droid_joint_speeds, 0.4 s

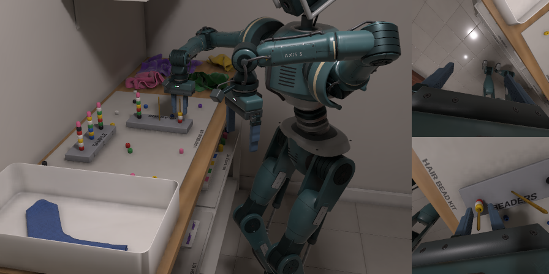R joints 55 72 -62 125 -101 91 3, 359 -303 89, 1 0 -100, 73 -68 1, 33. L joints -29 131 33 103 124 -80 32, 428 311 277, 0 0 -100, 0 -100 0, 110. Torso joints 434. Base. Camera 942 1213 805, -37 -81 -46, -91 41 1

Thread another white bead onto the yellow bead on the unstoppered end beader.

[0.02, 0.53, 0.19, 0.11, 0.31, -0.18, 0.21, 0.70, -0.01, 0.00, 0.00, -0.01, 0.00, 0.00, 0.00, 0.00, 0.000, 0.000, 0.000, 0.000]
